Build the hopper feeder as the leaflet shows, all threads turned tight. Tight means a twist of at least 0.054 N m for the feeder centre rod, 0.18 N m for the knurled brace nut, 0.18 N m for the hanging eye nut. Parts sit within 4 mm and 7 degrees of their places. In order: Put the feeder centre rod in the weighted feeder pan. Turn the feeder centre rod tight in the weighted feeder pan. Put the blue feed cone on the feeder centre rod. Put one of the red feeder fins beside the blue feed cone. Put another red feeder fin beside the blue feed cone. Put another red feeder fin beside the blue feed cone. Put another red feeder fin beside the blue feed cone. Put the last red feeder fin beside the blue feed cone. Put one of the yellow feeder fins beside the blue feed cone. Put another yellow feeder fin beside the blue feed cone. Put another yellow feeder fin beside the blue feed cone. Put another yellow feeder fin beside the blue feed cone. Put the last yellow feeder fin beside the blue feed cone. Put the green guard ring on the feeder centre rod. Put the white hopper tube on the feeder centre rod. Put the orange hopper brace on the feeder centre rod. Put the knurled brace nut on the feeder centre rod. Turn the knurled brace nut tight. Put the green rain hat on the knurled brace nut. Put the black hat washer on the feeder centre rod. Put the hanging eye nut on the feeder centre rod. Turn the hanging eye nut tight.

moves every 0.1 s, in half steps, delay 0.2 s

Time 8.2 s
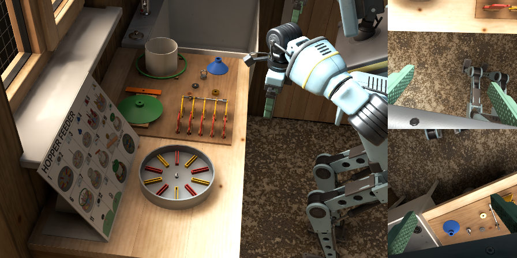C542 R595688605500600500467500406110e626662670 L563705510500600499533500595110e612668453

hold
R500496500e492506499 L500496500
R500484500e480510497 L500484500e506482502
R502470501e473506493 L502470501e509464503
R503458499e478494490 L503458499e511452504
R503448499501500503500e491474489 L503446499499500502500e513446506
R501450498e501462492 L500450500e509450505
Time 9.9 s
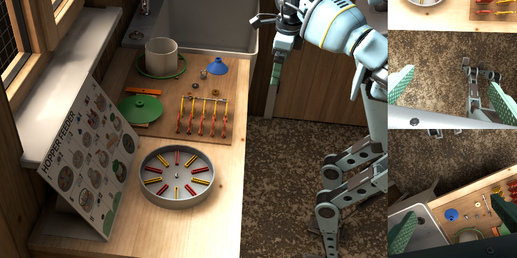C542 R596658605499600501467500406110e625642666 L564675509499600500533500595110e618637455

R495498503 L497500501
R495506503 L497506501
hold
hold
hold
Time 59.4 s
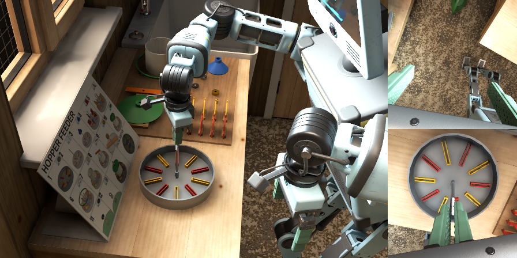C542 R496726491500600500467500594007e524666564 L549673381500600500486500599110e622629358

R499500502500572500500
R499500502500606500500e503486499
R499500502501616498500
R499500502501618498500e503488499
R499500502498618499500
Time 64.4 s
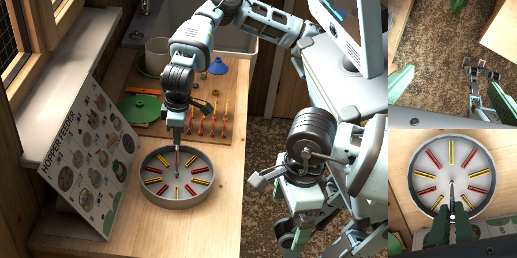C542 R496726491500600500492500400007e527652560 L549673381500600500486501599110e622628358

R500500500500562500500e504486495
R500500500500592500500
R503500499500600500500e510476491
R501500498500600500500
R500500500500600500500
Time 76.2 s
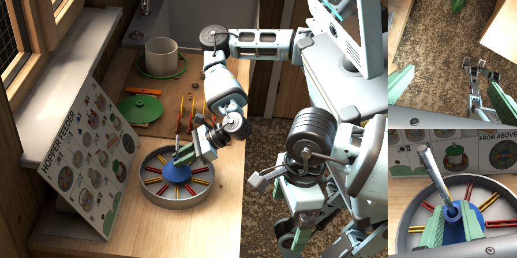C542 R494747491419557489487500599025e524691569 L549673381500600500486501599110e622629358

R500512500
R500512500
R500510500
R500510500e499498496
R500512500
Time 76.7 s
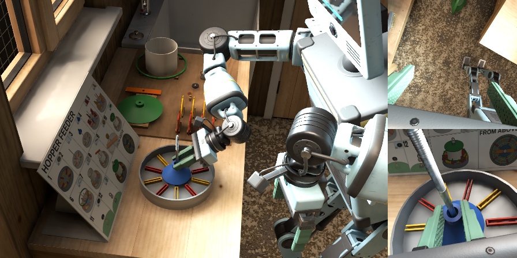C542 R494750491419557489487500599025e525693568 L549673381500600500486501599110e622629358

R500512500
R502512501
R500510500
R500508500
hold
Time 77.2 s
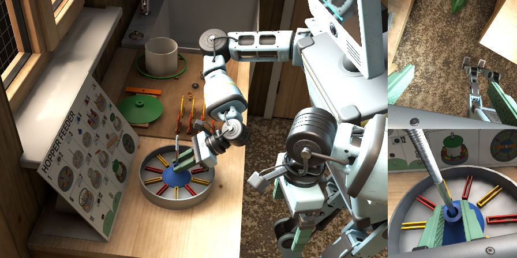C542 R494753491419557489487500599025e525694567 L549673381500600500486501599110e622629358

R500500500
hold
hold
hold
hold
hold
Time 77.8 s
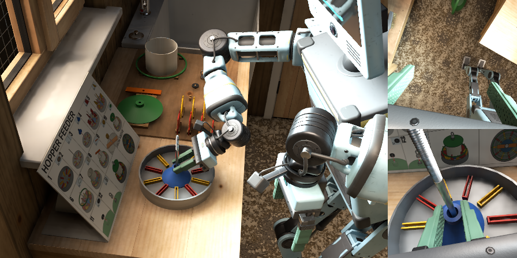C542 R494753491419557489487500599025e525694567 L549673381500600500486501599110e622629358

R499500502500500500520
hold
hold
R500500500
R508492501
R524478504
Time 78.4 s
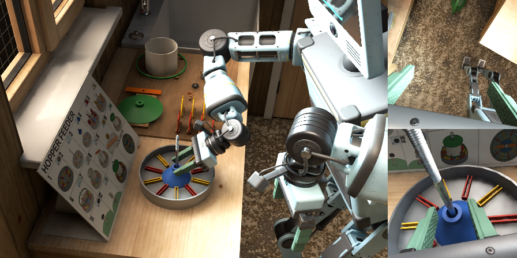C542 R494753491419557489487500599045e525694567 L549673381500600500486501599110e622629358

R537456504
R542432506
R532422517500510494497
R513426542501530484500
R497448573499554472494
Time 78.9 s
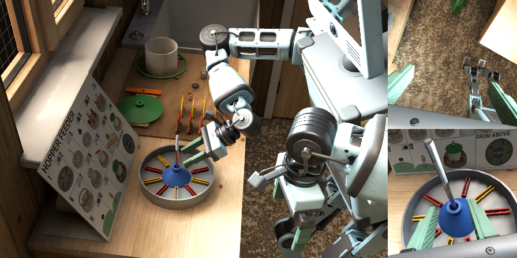C542 R502742492419557490488501599045e524690569 L549673381500600500486500599110e622629358

R491482602494576460500e508470532
R491508620486590453495e514448545
R493512622478596453500e523456563
R497514617470596458496e534492581
R497514611463596464500e545514591
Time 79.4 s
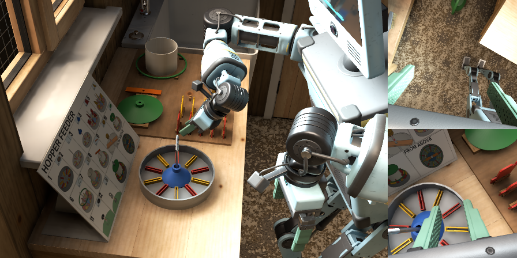C542 R501734516448581528549501587033e526680576 L549673381500600500486500599110e622628358

R493510607457596471495e560518598
R489508602454594480500e569518597
R488520591456584487500e572520587
R489538570464566494500
R488546547477544501500
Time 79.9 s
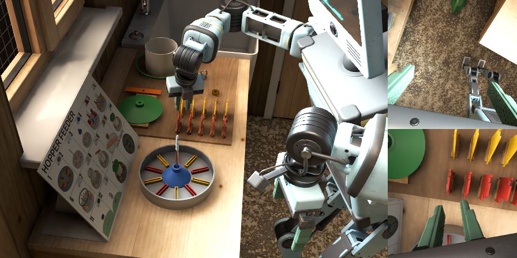C542 R499738545497599515599501516024e540681600 L549673381500600500486500599110e622629358

R495554521489522501500
R498544506496508501497
R500522500
hold
hold
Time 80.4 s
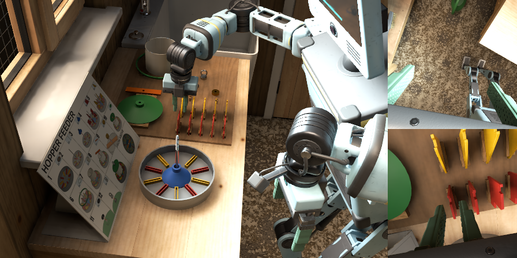C542 R498749554500600499599500487021e550687611 L549673381500600500486500599110e622629358

R500500500
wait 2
Re498490499
Re496476499
Re496468499
Re495466496
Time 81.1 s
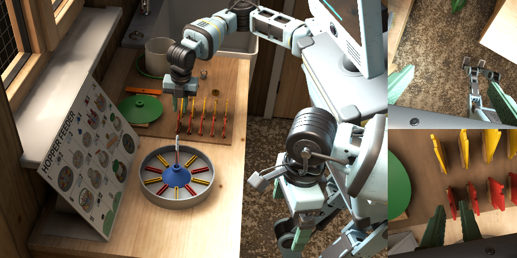C542 R497749554500600500599500488021e550686611 L549673381500600500486501599110e622629358

Re494464494
Re494464494
Re492464491
R501500498e494464492
Re492454487
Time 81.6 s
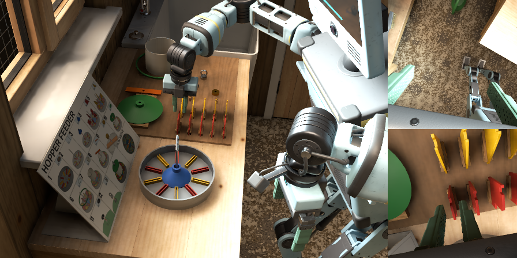C542 R497749554500600500599500488021e549677610 L549673381501600500486501599110e622628358

Re492452485
Re492462485
Re493458483
Re492458480
Re491458476
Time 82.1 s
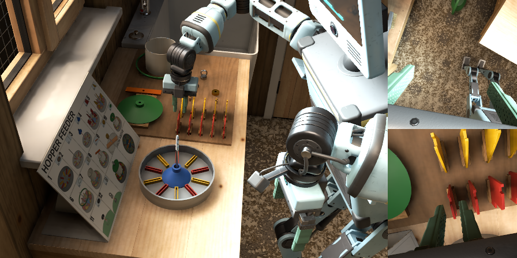C542 R497749554500600500599500488021e547666607 L549673381500600500486501599110e622628358

Re494468481 Le500502500
hold
hold
hold
hold
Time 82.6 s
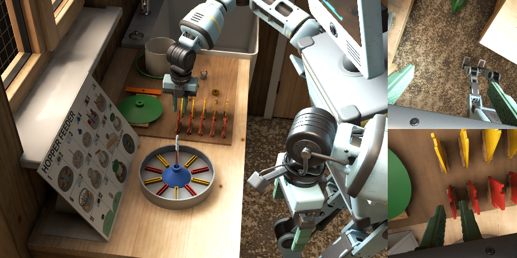C542 R497749554500600500599500488021e546657602 L549673381500600500486500599110e622629358

R497518501e493516502
R497534501e493530502
R497540503e492540506 Le501506498
R495534503500500500479e496538507
R496518501e497524503
hold
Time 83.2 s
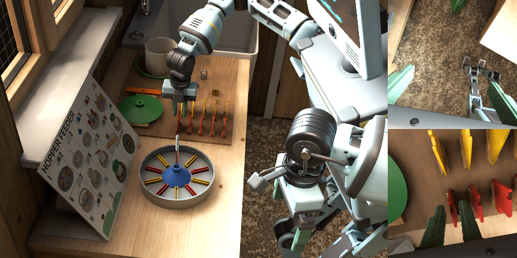C542 R497755554500600500599500488021e544663603 L549673381501600500486500599110e622629358

hold
R500498500
R500478500e509498510
R500452500e514504515
R500422500e522500522
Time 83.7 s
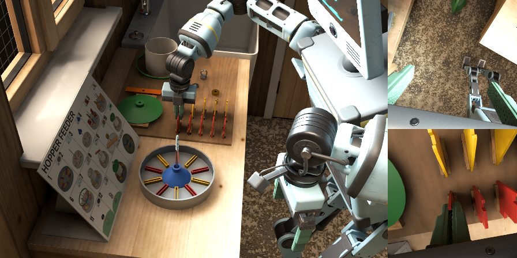C542 R497757554500600500599500488003e544666604 L549673381500600500486501599110e622629358

R499406496500494500500e518486515
R486414466500468500500
R476442433502438501500
R464472406502414501500
R460492392500402500500e436494415
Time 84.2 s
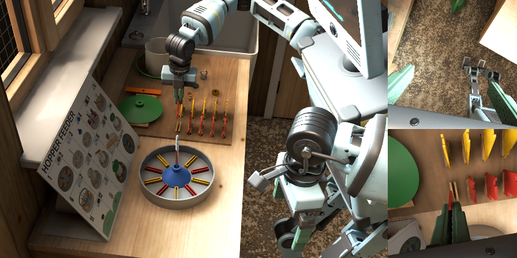C542 R496738552500600499600500498003e547663606 L550672381500600499486501599110e622629358

R458500387500396500500e437500405
R458498387499394502500e444508403
R458500387499392502500e452510399
R460504387499392502500e455520394
R462500386499394502500e464522393
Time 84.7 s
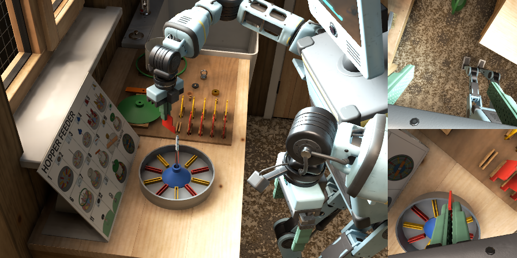C542 R485734523500600500564499577003e531662583 L549672381500600499486501599110e622629358

R471500387499394502500e473522392
R490500387499394502500e483518399
R508500389499394502500e491516406
R522506396499400502500e496516417
R529512408497414501500e500514430
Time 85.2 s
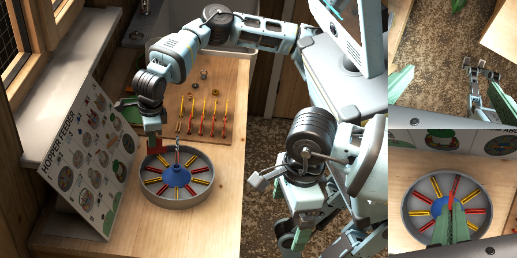C542 R477734492500600500470500596003e523667554 L549673381500600499486501599110e622629358

R522540442500444500500
R509558473500472500500
R502562494
R500554500
R500530500
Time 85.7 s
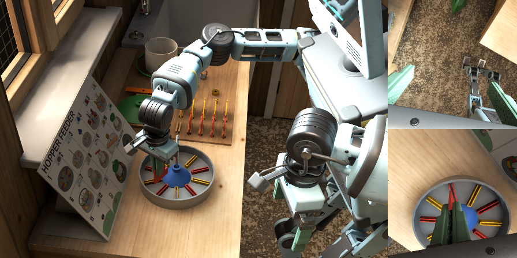C542 R483742473500600501419500558003e522674538 L549673381500600500486501599110e622629358

hold
hold
hold
R500502500
R498504499
R497508497
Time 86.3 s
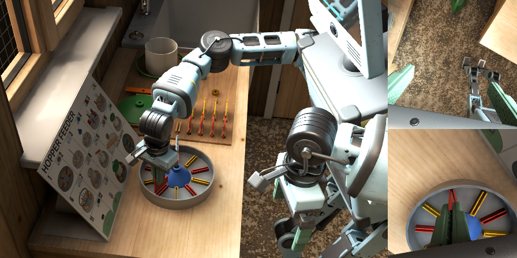C542 R483749473500600500419500558003e522678537 L549673381500600500486501599110e622629358

R496510494
R496510494503500499500
R499510497
R500512500500500500500
R500512500
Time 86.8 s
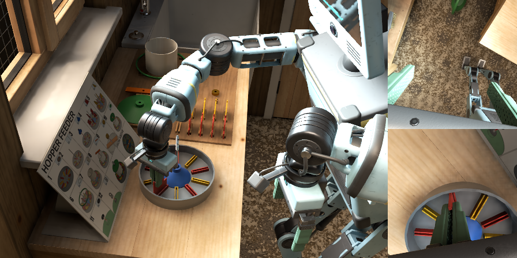C542 R482751472501600501419500558003e522680535 L549673381500600500486501599110e622629358

R500512500
R500510500
R500510500e501500496
R500512500e501500496
R500510500
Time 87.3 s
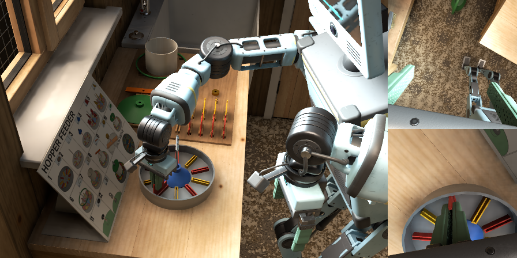C542 R482754472501600501419500558003e523682535 L549673381500600500486501599110e622629358

hold
R500500500
hold
L500498500
hold
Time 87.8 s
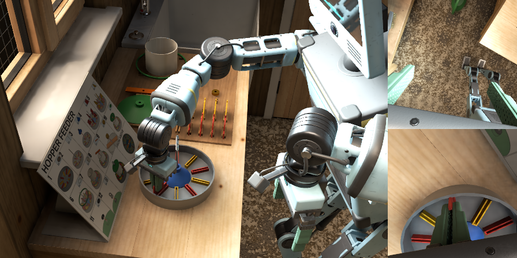C542 R482755472500600501418500558003e523682534 L549673381500600500486501599110e622629358

hold
hold
R500500500500500500519
hold
hold
hold
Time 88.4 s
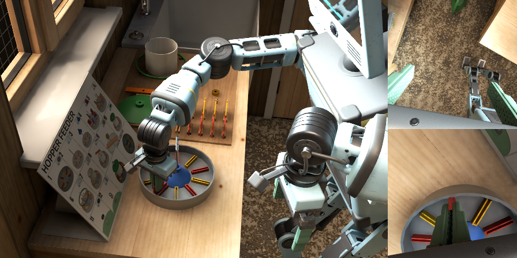C542 R482755472501600501419500558004e523682534 L549672381500600500486500599110e622629358

R500486500
R500464500
R499436502500502500500
R500410506500506500500
R493414534500528500500e499446535
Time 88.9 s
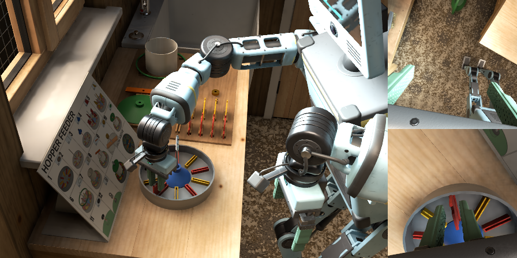C542 R482752471501600501419500558022e523680535 L549672381500600500486501599110e622629358

R483446576500564500500e499456567
R478480609501592498500e500474593
R483496621499604497500e505482603
R503506621499608497500e512484609
R527502615500608500500e522480615
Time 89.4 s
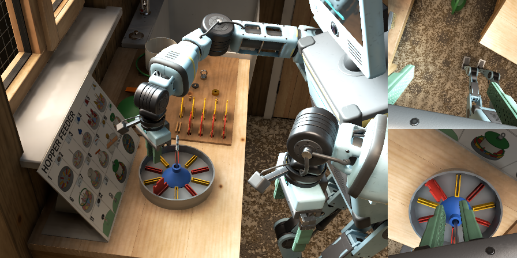C542 R479735486500600500450500586022e522669549 L549672381500600500486500599110e622628358

R548508613503610499500e533482616
R557502612500610500500e543480616
R562504611500608500500e553482613
R564506612501608498500e559492606
R564506612501608496500e565500600
